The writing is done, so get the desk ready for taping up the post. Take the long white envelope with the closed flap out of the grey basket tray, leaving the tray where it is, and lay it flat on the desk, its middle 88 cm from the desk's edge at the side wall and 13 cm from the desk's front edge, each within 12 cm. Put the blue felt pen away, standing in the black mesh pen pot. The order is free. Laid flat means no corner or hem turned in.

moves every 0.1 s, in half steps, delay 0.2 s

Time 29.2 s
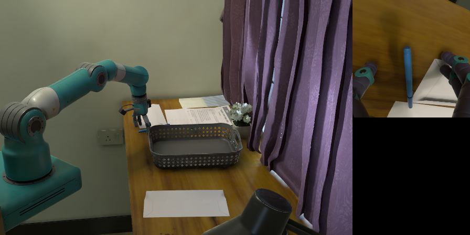C523 R468687651507599512449493586080t500449621i510544623m490543623e431613590

R502498499499502496500t500516489i500489489m500490490
R502498499499502496500t500511492i500490494m500490495
R502500499499502496500i500490498m500490498
R502502499i500494499m500494499
R502504499499500498500t500504500i500496500m500496500
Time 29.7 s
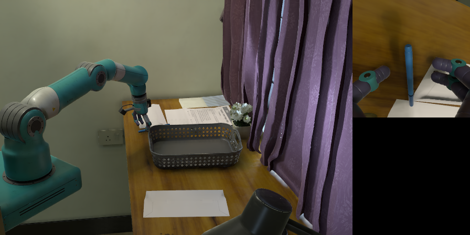C523 R468687651509599511450495586041t500471609i510527609m490527609e431613590

R502506499499502498500t500506500i500498500
R500512500499502498500t500508500m500499500
R500516500t500503500m500499500
R500516500t500501499i500497499m500497499
R500512500t500504498i500494498m500494498
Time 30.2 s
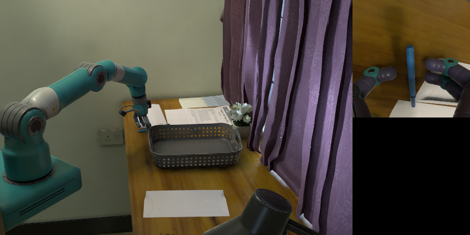C523 R469689651511599511451496587029t500478608i510521609m490521609e430614590

Rt500500499i500499500m500499500
R500502500t500499501i500502501m500502501
hold
Rt500499501
Rt500504500i500497501m500496500
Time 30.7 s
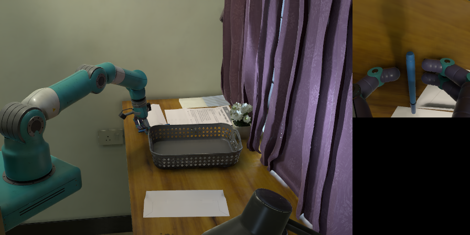C523 R469691651511599511451496587026t500479607i510519608m490519609e430615591

Rt500505500i500496501m500495500
Rt500505500
Rt500504500i500495500m500495500
Ri500495500m500495500
Rt500502500i500495500m500495500
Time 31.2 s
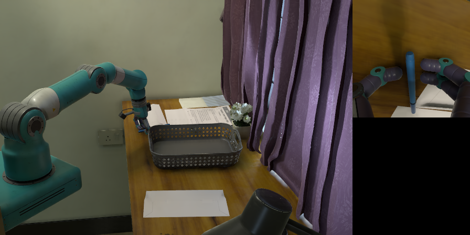C523 R468691651511599511451496587018t500484608i510516609m490516609e430615591

Rt500503500i500496500m500495500
Rt500503500i500496500m500495500
Rt500504500i500496501m500495500
Rt500504500i500496501m500495500
Rt500504500i500496501m500495500
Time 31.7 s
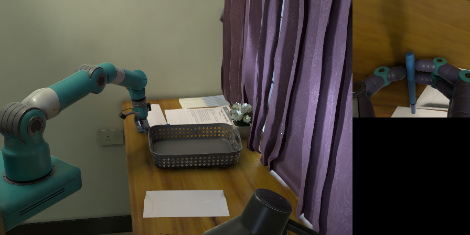C523 R468691651511599511451496587007t500487608i510510608m490509609e430615591

Rt500500499i500499500m500499499
Rt500502498i500499499m500498498
Rt500504497i500497498m500497497
Rt500505497i500497498m500496497
Rt500505497i500496498m500495498
